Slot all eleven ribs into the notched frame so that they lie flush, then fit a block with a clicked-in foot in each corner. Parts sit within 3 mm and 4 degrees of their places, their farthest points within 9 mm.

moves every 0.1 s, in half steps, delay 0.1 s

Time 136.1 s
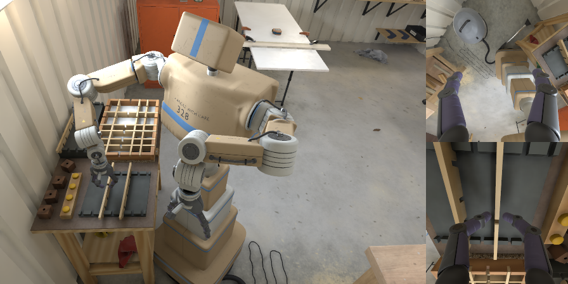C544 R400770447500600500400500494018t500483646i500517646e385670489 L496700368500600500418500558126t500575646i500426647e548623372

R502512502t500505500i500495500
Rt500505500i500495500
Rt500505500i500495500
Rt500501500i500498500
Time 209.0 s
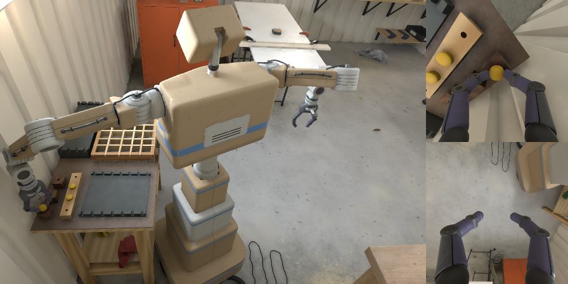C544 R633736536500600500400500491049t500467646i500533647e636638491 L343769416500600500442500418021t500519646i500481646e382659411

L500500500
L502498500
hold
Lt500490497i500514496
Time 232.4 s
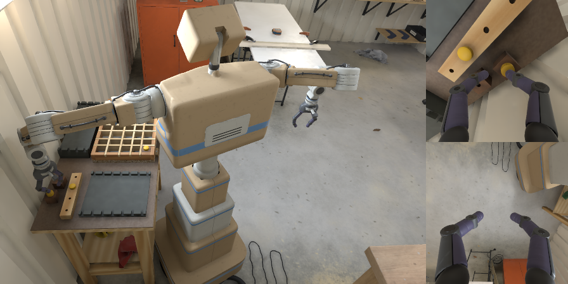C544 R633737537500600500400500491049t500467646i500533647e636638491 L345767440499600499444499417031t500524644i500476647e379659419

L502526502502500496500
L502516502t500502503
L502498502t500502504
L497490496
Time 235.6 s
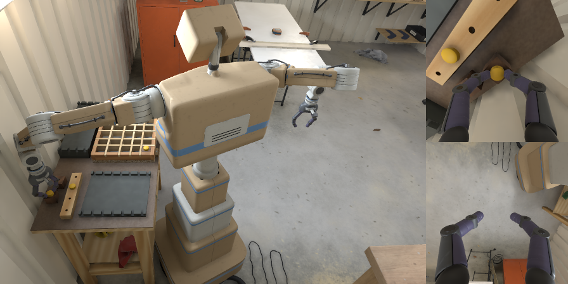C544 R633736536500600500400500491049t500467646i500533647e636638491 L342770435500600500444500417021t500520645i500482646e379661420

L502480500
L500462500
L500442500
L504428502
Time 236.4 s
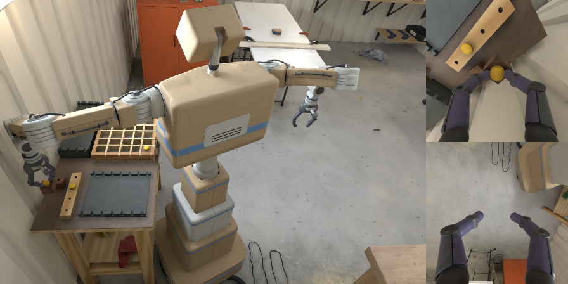C544 R633736536500600500400500491049t500467646i500533647e636638491 L343752438500600501444500417021t500520645i500482646e382656412

L550490595498504498500
L550496597500506498500
L550498597500506498500
L552498597500504498500
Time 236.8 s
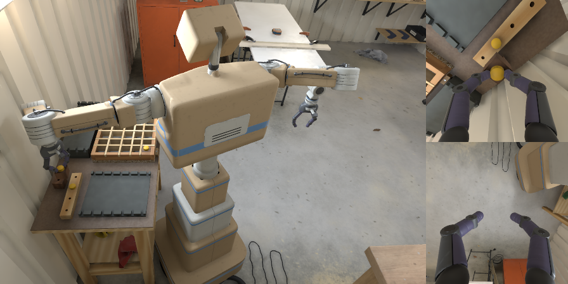C544 R633736536500600500400500491049t500467646i500533647e636638491 L353750457500600500441500420021t500520645i500482646e379656418

L552498595500504498500
L552498597502506500500e481500572
L552498595502506500500
L550496595500504500500
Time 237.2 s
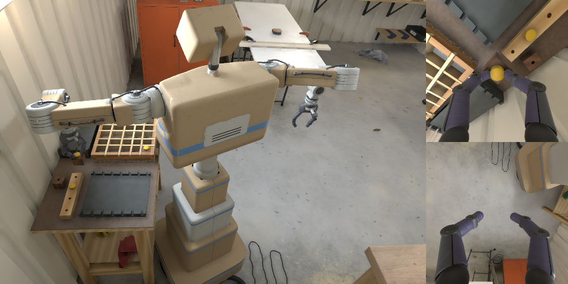C544 R633736537500600500400500491049t500467646i500533647e636638491 L364750478500600500438500422021t500520645i500482646e375657432

L548498593500504498500
L544500584500504498500
L536508565500504500500
L526514546502502500500
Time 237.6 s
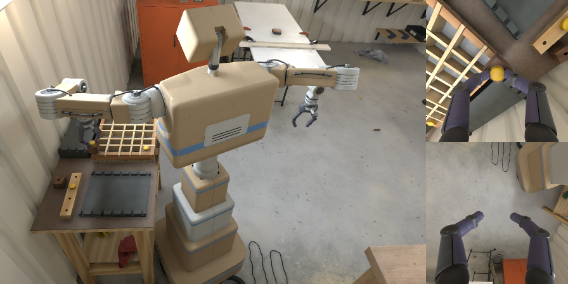C544 R633736537500600500400500491049t500467646i500533647e636638491 L375750498500600499435500424021t500520645i500482646e374658450

L514518520
L504516502
L499508496
hold
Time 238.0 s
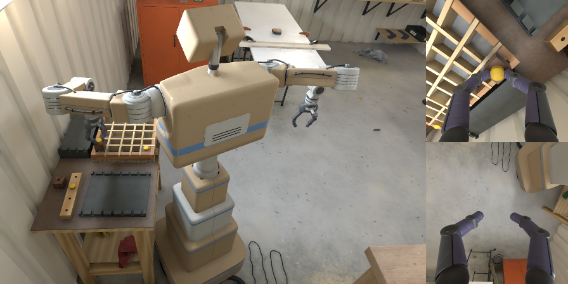C544 R633736537500600500400500491049t500467646i500533647e636638491 L378754504500600500435500424021t500520645i500482646e375661457

hold
hold
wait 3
L501498496
hold
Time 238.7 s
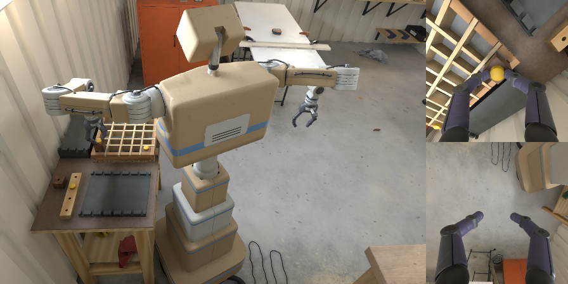C544 R633736537500600500400500491049t500467646i500533647e636638491 L378754504500600500435500424021t500520645i500482646e375661456

hold
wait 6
L502498496500502502500
L504500497
L504506497
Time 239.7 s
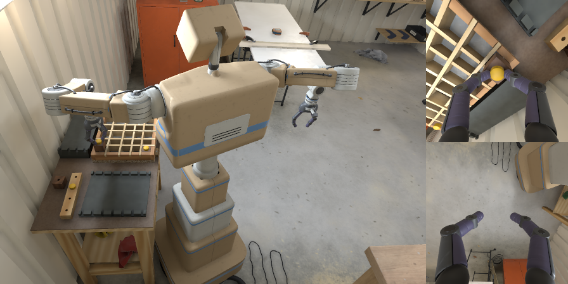C544 R633736537500600500400500491049t500467646i500533647e636638491 L378755503500600500434500425021t500520645i500482646e375661456

L502510496
L500518498
L500524498502500500500e501506506
L500528498
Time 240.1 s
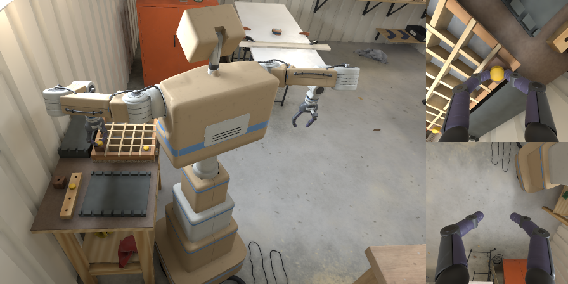C544 R633736537500600500400500491049t500467646i500533647e636638491 L379758503499600500434500425021t500520645i500482646e375662457

L500526498
L500524498
L500520498
L501514496
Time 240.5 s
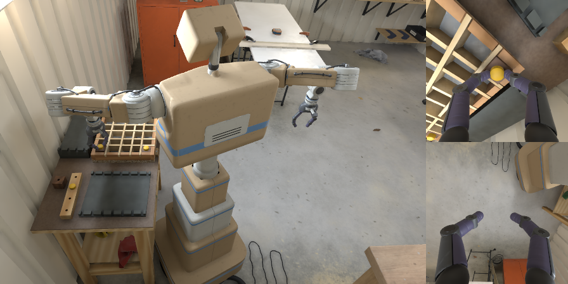C544 R633736537500600500400500491049t500467646i500533647e636638491 L378765503499600500434500425021t500520645i500482646e376665458

L500506498
hold
hold
Lt500490497i500514496
Lt500497499i500505499
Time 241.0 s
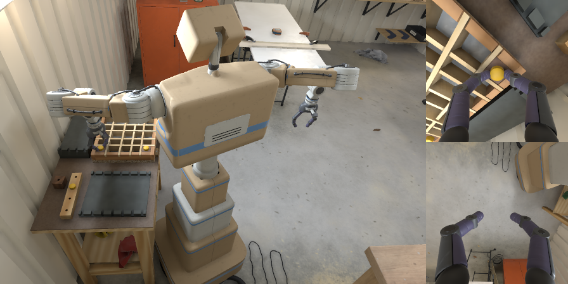C544 R633736537500600500400500491049t500467646i500533647e636638491 L378766503499600501434500425023t500520646i500481647e376666458

Lt500501500i500499500
Lt500503500i500497500
Lt500505500i500495500
Lt500508500i500491500
Lt500505500i500490500
Li500491500
Li500493500
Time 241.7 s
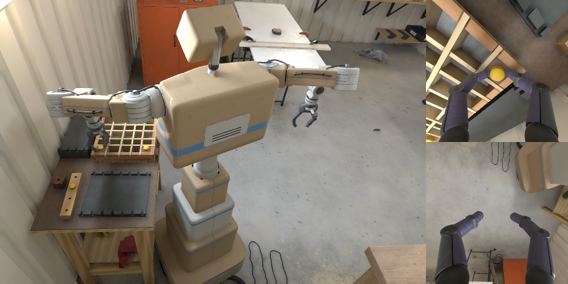C544 R633736537500600500400500491049t500467646i500533647e636638491 L378766503499600501434500425038t500528646i500474646e376666458

L500496498
L500492498
L500484498i500502500
L499474494i500504500
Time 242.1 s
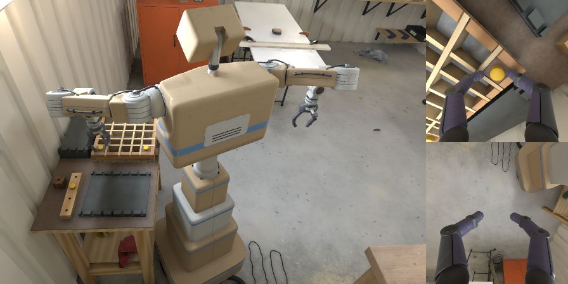C544 R633736537500600500400500491049t500467646i500533647e636638491 L378765503499600501434500425044t500528646i500468646e376665458

L492464469498498500500
L485462442
L477476416498496498500
L471492399500494498500
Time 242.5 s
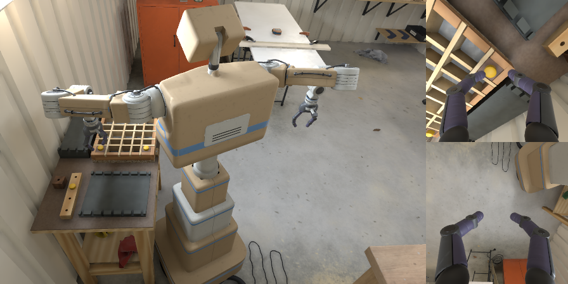C544 R633736537500600500400500491049t500467646i500533647e636638491 L377759497499600500435499424041t500528646i500471646e374662451

L469498393500494500500
L469500395500494500500
L467500393498494500500
L469500395500494500500
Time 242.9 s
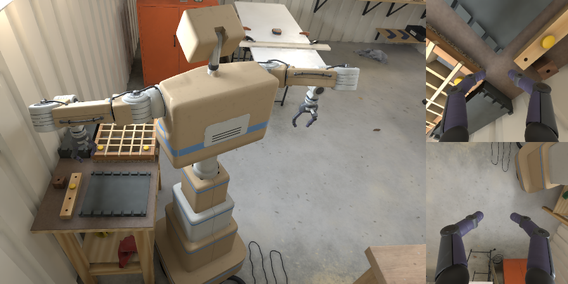C544 R633736537500600500400500491049t500467646i500533647e636638491 L370758475500600500438500421040t500528646i500471646e375660431

L471502395500494500500
L472508402
L477524424498496500500
L486540454
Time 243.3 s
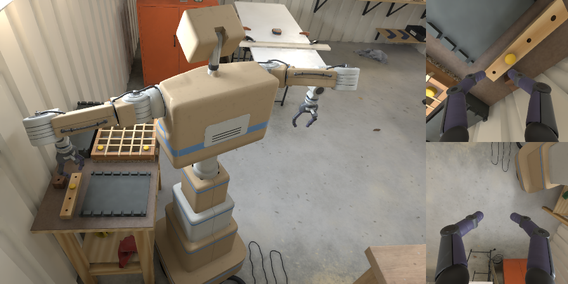C544 R633736536500600500400500491049t500467646i500533647e636638491 L363759454500600500441500419040t500528646i500471646e381657414

L495538479
L499526494500500502500
L502512500
hold
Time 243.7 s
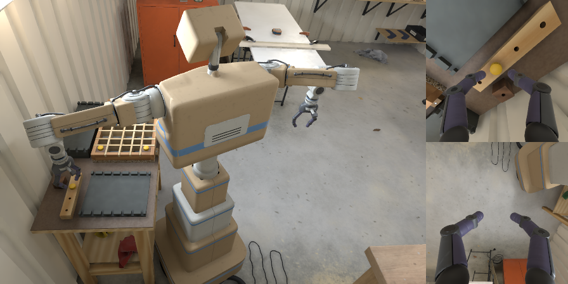C544 R633736536500600500400500491049t500467646i500533647e636638491 L361767447500600499442500419040t500528646i500471646e381658415

hold
hold
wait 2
L500498502
L499498504
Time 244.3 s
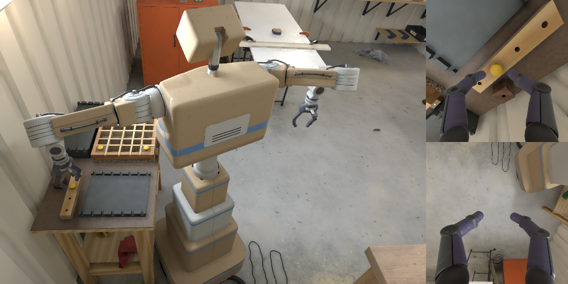C544 R633736536500600500400500491049t500467646i500533647e636638491 L361767447500600499442499419040t500528646i500471646e381658415

hold
hold
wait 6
L500514500t500496500i500504500
L500528502
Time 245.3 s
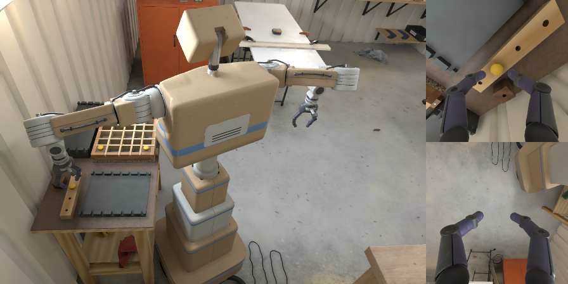C544 R633736536500600500400500491049t500467646i500533647e636638491 L361767448500600499442499419040t500528646i500471646e380659415

L502524500t500496500i500504500
L502514500t500496500i500504500
L500506500t500496500i500504500
Lt500496500i500504500
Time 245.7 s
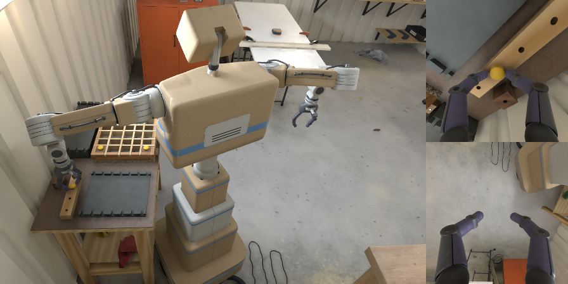C544 R633736536500600500400500491049t500467646i500533647e636638491 L361773448500600499442499419029t500523646i500477646e379661418

Lt500496500i500504500
Lt500501500i500504500
Li500501500
L502496500t500495498i500506498
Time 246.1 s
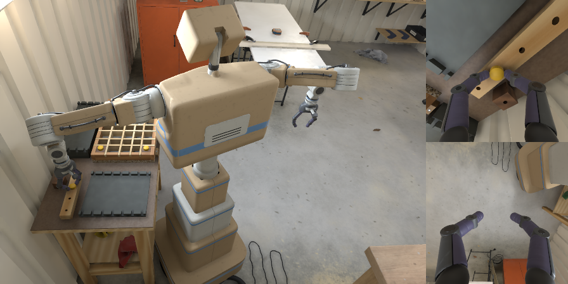C544 R633736536500600500400500491049t500467646i500533647e636638491 L361773448500600499442500419025t500521646i500480646e379661418

L502486500t500489497i500512496
L500472500t500485495i500518493
L492452503t500487496
L481442510i500519493
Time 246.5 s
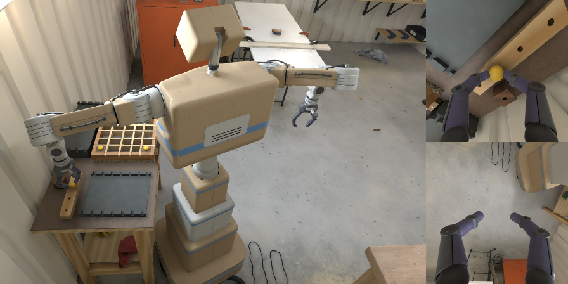C544 R633736536500600500400500491049t500467646i500533647e636638491 L361769448500600499442499419022t500518645i500480646e380660417

L453454522
L427478531
L427492533i500518493
L438498530500500500500e480510558
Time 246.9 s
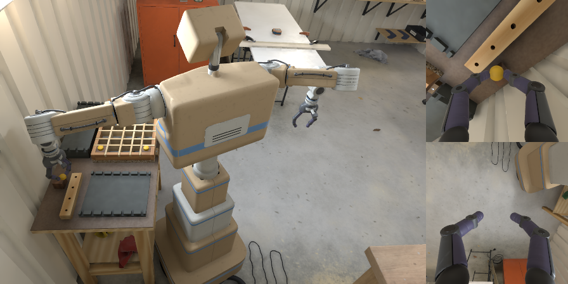C544 R633736536500600500400500491049t500467646i500533647e636638491 L348761454500600500442500418021t500518646i500481646e378660422

L457502521e488504545
L477504509
hold
L500500500
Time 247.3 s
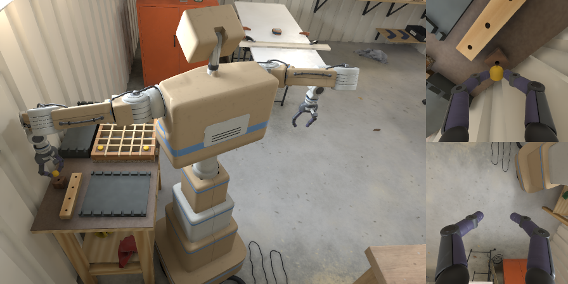C544 R633736537500600500400500491049t500467646i500533647e636638491 L341763457500600500442500418021t500518646i500481646e376661429

hold
hold
hold
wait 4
L507508495
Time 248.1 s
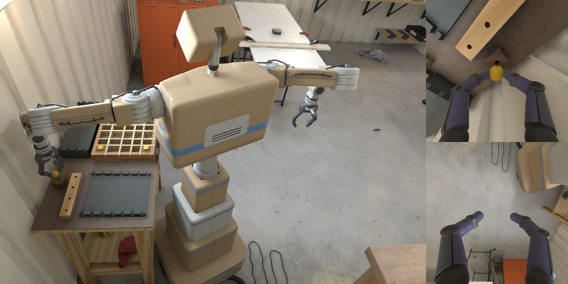C544 R633736537500600500400500491049t500467646i500533647e636638491 L342763457500600500442500418021t500518646i500481646e376661429

L509520491
L509518491
L507512495
L502510498
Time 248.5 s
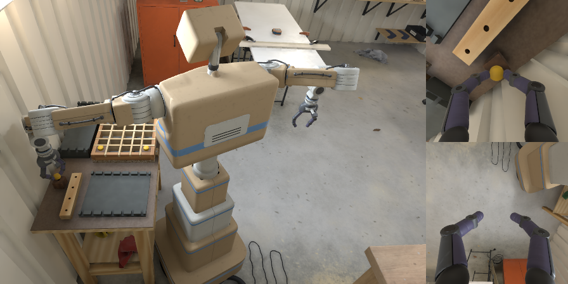C544 R633736537500600500400500491049t500467646i500533647e636638491 L343766455500600500442500418021t500518646i500481646e376662429

L500512500
L502512500
L502512500
hold
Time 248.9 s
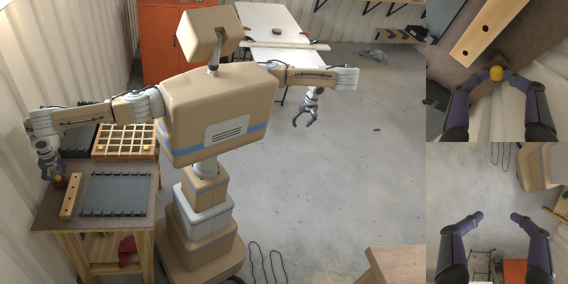C544 R633736537500600500400500491049t500467646i500533647e636638491 L343770456500600500442500419021t500518646i500481646e376663431

hold
hold
Lt500494498i500509497
Lt500499500i500501500
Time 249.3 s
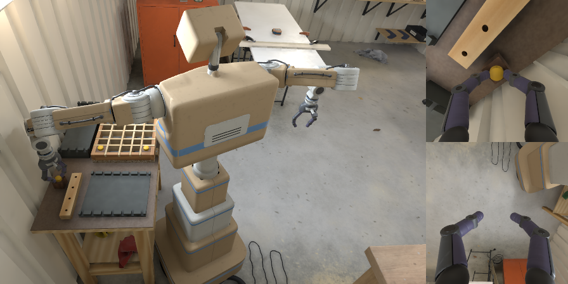C544 R633736537500600500400500491049t500467646i500533647e636638491 L343770456500600500442500418021t500519646i500481646e376664431

Lt500502500i500498500
Lt500503500i500497500
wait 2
Lt500502500
Lt500502500
Li500499500
L502494498t500501500
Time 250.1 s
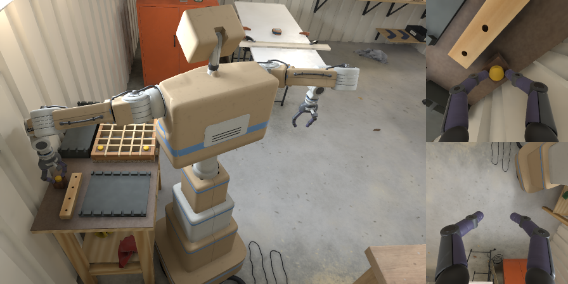C544 R633736537500600500400500491049t500467646i500533647e636638491 L343770456500600500442500418030t500524646i500477646e376664431

L502486500
L503472504
L510472513
L521484527
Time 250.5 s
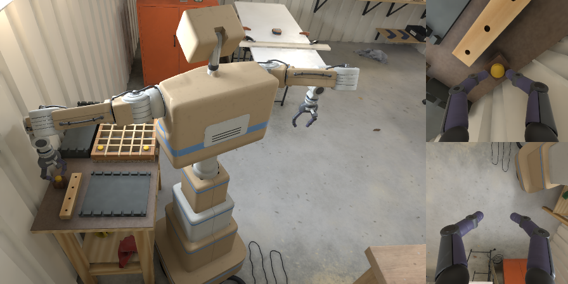C544 R633736537500600500400500491049t500467646i500533647e636638491 L344767456500600500442500418031t500524646i500476646e376662430

L521502527
L510514515
L503520504
L502526500
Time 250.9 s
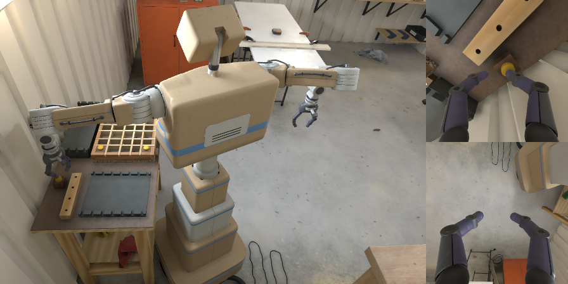C544 R633736537500600500400500491049t500467646i500533647e636638491 L346767460499600499442499418031t500524645i500476646e376662431

L502528500
Lt500501502
L502516500t500501503
L502500500
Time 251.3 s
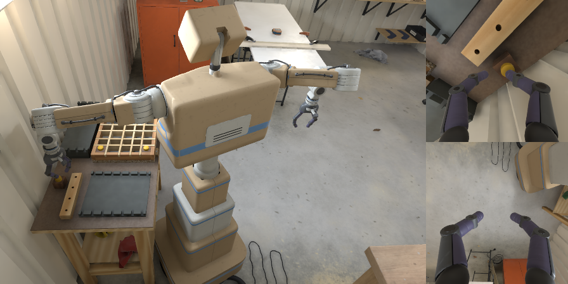C544 R634737536499600500400499491049t500467646i500533647e636638491 L346768460498600498442497418031t500524644i500476646e376663432

L499490494t500502503
L490488485t500502502
L485490478t500501501
L487494476t500499499
